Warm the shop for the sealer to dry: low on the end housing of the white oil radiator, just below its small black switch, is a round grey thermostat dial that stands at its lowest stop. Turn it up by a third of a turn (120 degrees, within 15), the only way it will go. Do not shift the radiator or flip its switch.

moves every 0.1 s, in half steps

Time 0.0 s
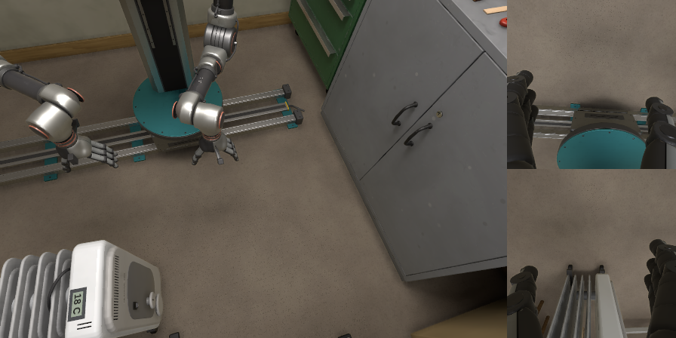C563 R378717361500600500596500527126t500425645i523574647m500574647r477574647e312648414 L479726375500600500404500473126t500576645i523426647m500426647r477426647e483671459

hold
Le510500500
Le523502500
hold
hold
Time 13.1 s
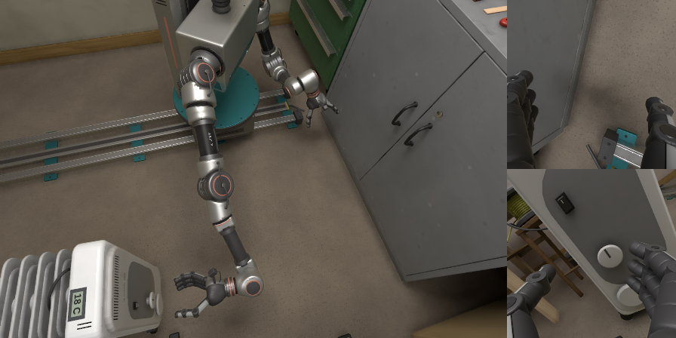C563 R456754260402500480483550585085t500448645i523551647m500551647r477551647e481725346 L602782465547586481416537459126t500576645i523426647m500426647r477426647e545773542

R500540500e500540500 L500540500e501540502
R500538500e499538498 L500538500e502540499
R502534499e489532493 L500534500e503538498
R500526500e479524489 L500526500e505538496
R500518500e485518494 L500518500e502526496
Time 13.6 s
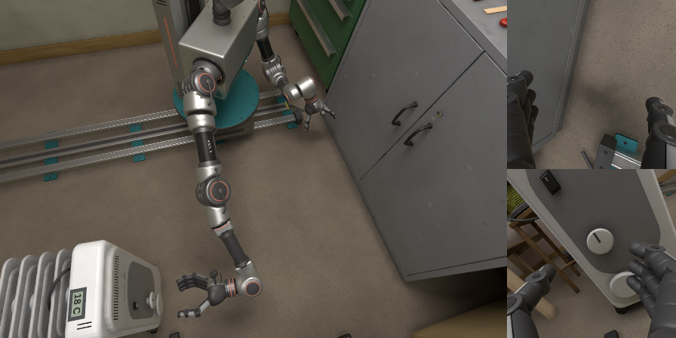C563 R456764260402500480483550585085t500448645i523551647m500551647r477551647e479734344 L602791465547586481416537459126t500576645i523426647m500426647r477426647e545784542

R499510498e496510498 L500510500e500510500
Re501502502
hold
L500500500
hold
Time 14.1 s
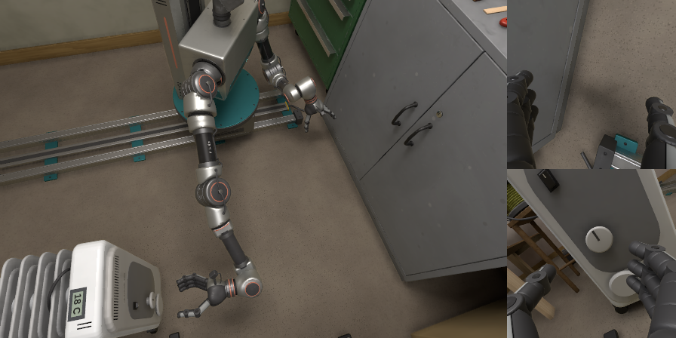C563 R456764260402500480483550585085t500448645i523551647m500551647r477551647e478736344 L602791465547586481416537459126t500576645i523426647m500426647r477426647e545785542

hold
R480502503t500505500i500495500m500495500r500495500
R460502504500502500500
R442500500i500495500m500495500r500495500
R433502499500502500500i500495500m500495500r500495500
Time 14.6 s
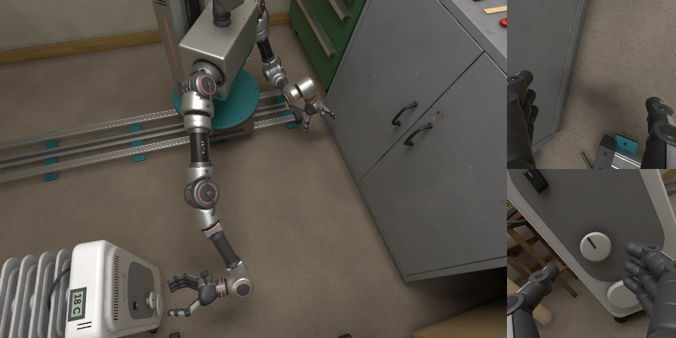C563 R446764261402499481483550585076t500452645i523546647m500546647r477546647e469733342 L602791465547586481416537459126t500576645i523426647m500426647r477426647e545785542

R436500500t500502500
R449502497t500502500i500497500m500497500r500497500
R461502495t500503500
R471500495t500499500
R480500498t500505500i500497500m500497500r500497500
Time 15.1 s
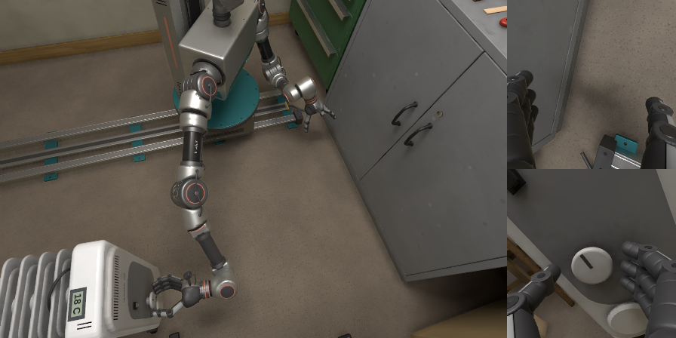C563 R434765260402499482484550585071t500454645i523542647m500542647r477542647e459730341 L602791465547586481416537459126t500576645i523426647m500426647r477426647e545785542

R489502499t500502500i500499500m500499500r500499500
Rt500504500i500498500m500498500r500498500
Rt500501500i500501500m500501500r500501500
R500500500
hold
Rt500502500i500497500m500497500r500497500
Rt500508500i500491500m500491500r500491500
Rt500512500i500488500m500488500r500488500
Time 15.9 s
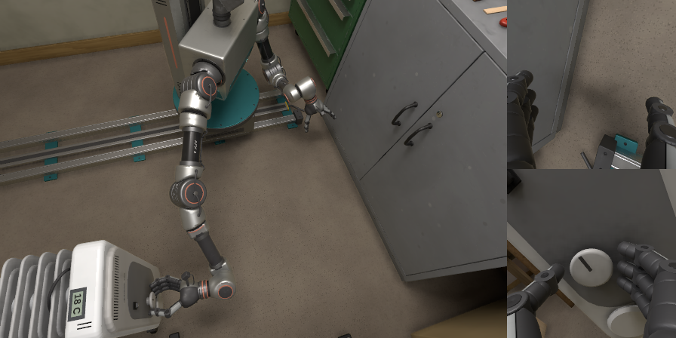C563 R433765260402500482484550585059t500460645i523537647m500537647r477537647e458729341 L602791465547586481416537459126t500576645i523426647m500426647r477426647e545785542

Rt500512500i500488500m500488500r500488500
Rt500512500i500488500m500488500r500488500
Rt500509500i500488500m500501500r500488500
Rt500505499i500499500m500497499r500499500
Rt500515495i500497498m500490497r500497498
Rt500525491i500493496m500484496r500492496
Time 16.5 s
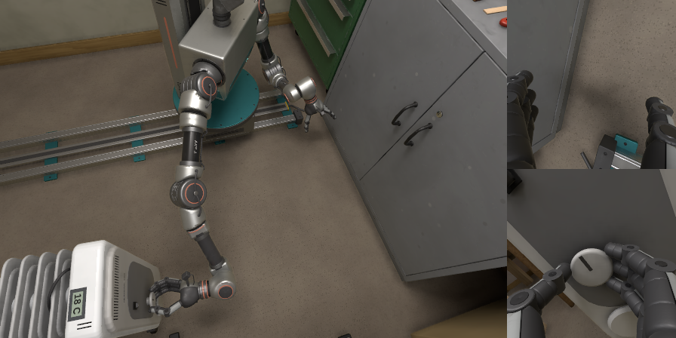C563 R433765260402500481484550585045t500469645i523523646m500532647r477524646e458729341 L602791465547586481416537459126t500576645i523426647m500426647r477426647e545785542

Rt500527490i500490497m500483496r500489497
Rt500528490i500490498m500481496r500489497
Ri500492498r500489497
Rm500480495
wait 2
R498500501488502497500
R498500501472502494500
R498500501455500492500
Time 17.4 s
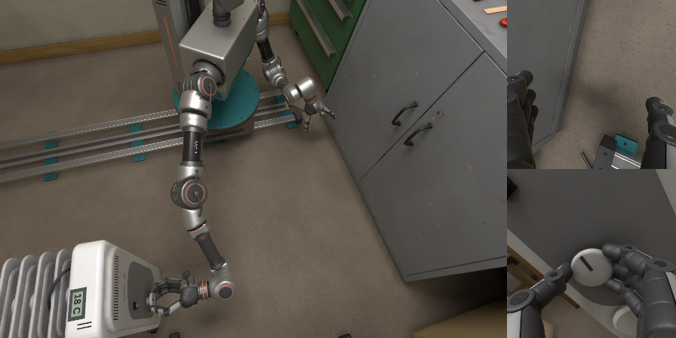C563 R433765260402500482486559580044t500470645i523521645m500532647r477523646e458730341 L602792465547586481416537459126t500576645i523426647m500426647r477426647e545785542

R498500501440500489500
R498500501425500485500
R498500501415500483500
R498500501412500482500
R498500501411500484500
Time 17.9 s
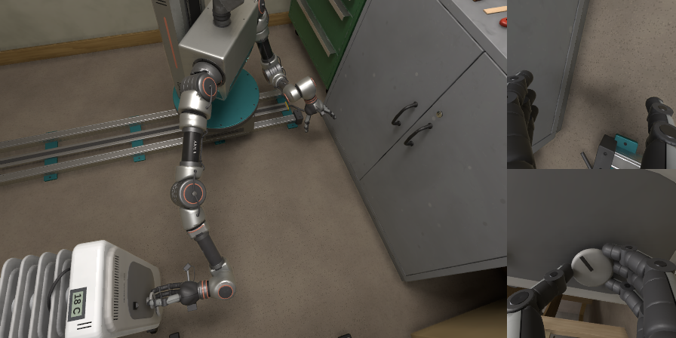C563 R433765260402500482496598521044t500470645i523521645m500532647r477523646e458731342 L602791465547586481416537459126t500576645i523426647m500426647r477426647e545785542

R498500501411500484500
R498500501411500484500
R498500501412500482500
R498500501415500483500
R498500501423500487500
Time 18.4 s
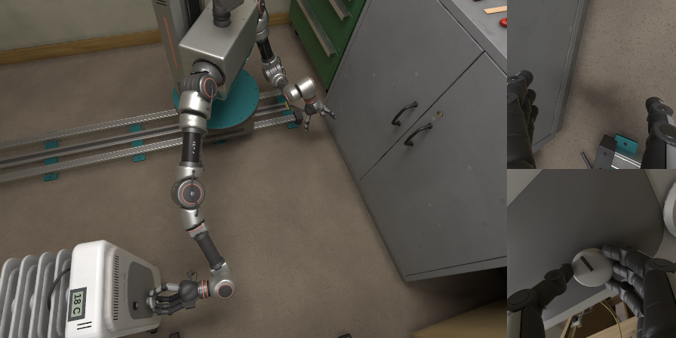C563 R433765260402501482511580441044t500471645i523521645m500532647r477523646e457733342 L602791465547586481416537459126t500576645i523426647m500426647r477426647e545785542

R498500501434500488500
R500500500451500490500
R499500498468500495500
R497500500484500500500
hold
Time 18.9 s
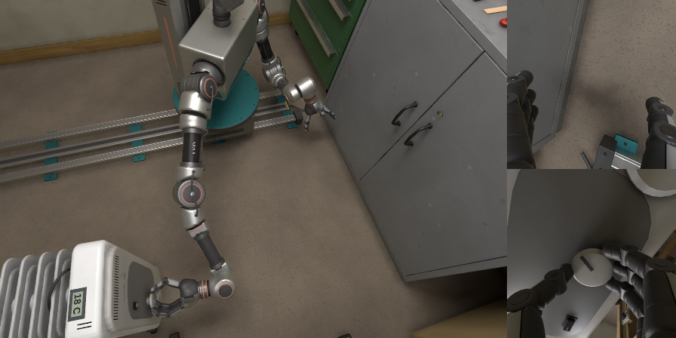C563 R433765260402500482516549414044t500471645i523521645m500532647r477523646e457735343 L602791465547586481416537459126t500576645i523426647m500426647r477426647e545785542

R500498500500500500500
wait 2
Rt500520494i500494499m500484497r500492498
Rt500507498i500498499m500495499r500497499
R500500500t500499500i500501500m500501500r500501500
Rt500499500i500501500m500501500r500501500
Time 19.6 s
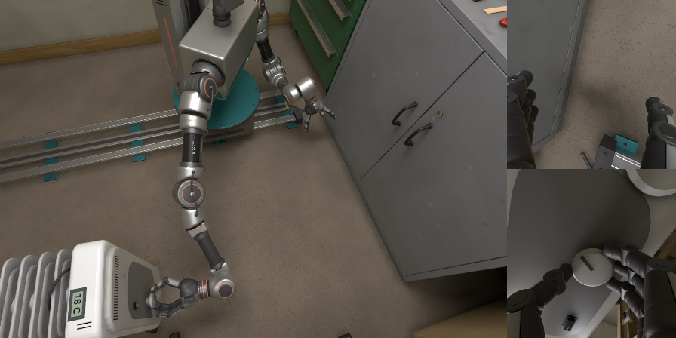C563 R433765260402500482516549414047t500469645i523523646m500534647r477524646e457735343 L602791465547586481416537459126t500576645i523426647m500426647r477426647e545785542

R503500500t500499500i500502500m500501500r500502500
R506500501t500498500i500502500m500502500r500502500
R512500503t500495500i500508500m500505500r500508500
R524500504t500489500i500515501m500510500r500514501
R544500504500498500500t500485500i500519501m500514500r500518501
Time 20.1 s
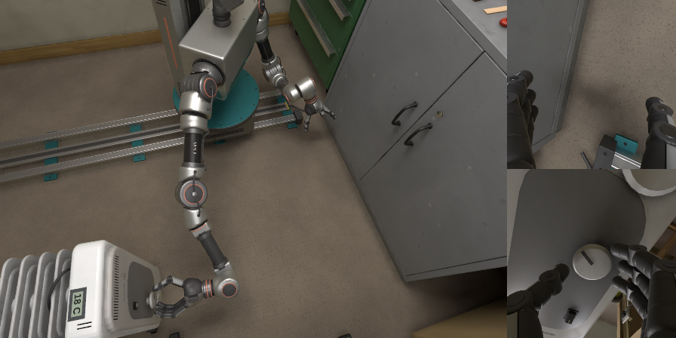C563 R437765261402500482516549414062t500462645i523534646m500541647r477535647e459736343 L602792465547586481416537459126t500576645i523426647m500426647r477426647e545785542

R564500503500496500500t500482500i500520501m500517500r500519500e540502502
R577500501500492500500t500481500i500520500m500518500r500519500
R579498497500490500500t500482500i500519500m500516500r500519500
R566502494500490500500t500480500i500515500m500514500r500515500
R548500493500492500500t500481499i500518499m500513499r500516499
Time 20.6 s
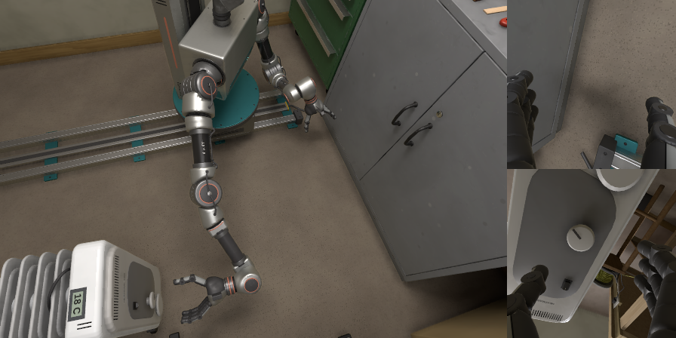C563 R457765260403500474523549416115t500435646i523563647m500567647r477563647e472737344 L602792465547586481416537459126t500576645i523426647m500426647r477426647e545785542

R525500496t500486499r500510500
Rt500493500m500505500r500508500
Rt500497500m500502500r500504500
hold
hold
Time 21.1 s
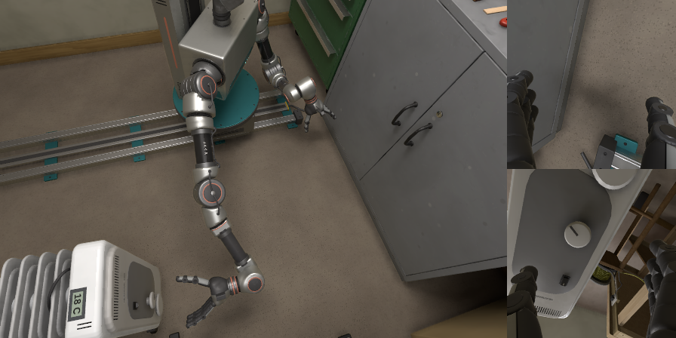C563 R459765259404500473523549416126t500425645i523574646m500574647r477574647e475738345 L602791465547586481416537459126t500576645i523426647m500426647r477426647e545785542

hold
hold
hold
hold
hold
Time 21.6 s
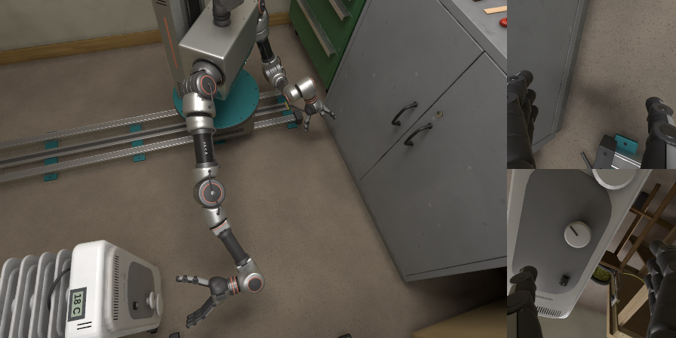C563 R459765259404500473523549416126t500424645i523574646m500574647r477574647e475738345 L602792465547586481416537459126t500576645i523426647m500426647r477426647e545785542

done
